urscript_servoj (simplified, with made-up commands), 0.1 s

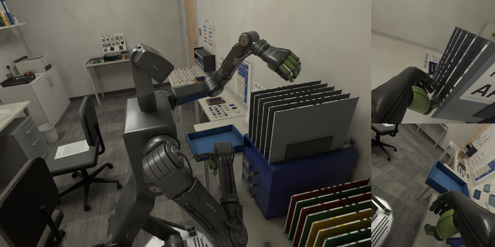R joints 31 22 -58 129 50 -83 -8, 262 35 113, 0 1 -100, 4 100 1, 32, tips 15 23 124, 21 70 126, 4 71 125, -13 71 122, -27 73 109. L joints 87 17 -34 82 78 -79 -40, 569 8 525, 57 -25 -78, 1 95 -30, 18, tips 15 -30 124, 21 -64 125, 4 -63 125, -12 -64 121, -28 -66 109. Torso joints 446. Base. Camera 59 -715 834, 11 86 -50, 98 -18 -10
right: servoj([0.5419, 0.3804, -1.0168, 2.2573, 0.8775, -1.4521, -0.1407])
right: rq_move(169)
right: set_thumb([0.015, 0.023, 0.124])
right: set_index([0.021, 0.070, 0.126])
right: set_middle([0.004, 0.071, 0.125])
right: set_ring([-0.013, 0.071, 0.122])
right: set_little([-0.027, 0.073, 0.109])
left: servoj([1.5147, 0.2983, -0.6000, 1.4331, 1.3615, -1.3793, -0.7067])
left: rq_move(206)
left: set_thumb([0.015, -0.030, 0.124])
left: set_index([0.021, -0.064, 0.125])
left: set_middle([0.004, -0.063, 0.125])
left: set_ring([-0.012, -0.064, 0.121])
left: set_little([-0.028, -0.066, 0.109])
set_torso([0.446])
set_base([0.000, 0.000, 0.0000])

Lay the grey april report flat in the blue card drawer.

right: servoj([0.5407, 0.3866, -1.0127, 2.2585, 0.8830, -1.4488, -0.1452])
right: rq_move(170)
left: servoj([1.5171, 0.2921, -0.6038, 1.4264, 1.3582, -1.3771, -0.7075])
left: rq_move(207)
left: set_thumb([0.015, -0.030, 0.125])
left: set_ring([-0.012, -0.064, 0.122])
set_base([0.000, 0.001, 0.0003])
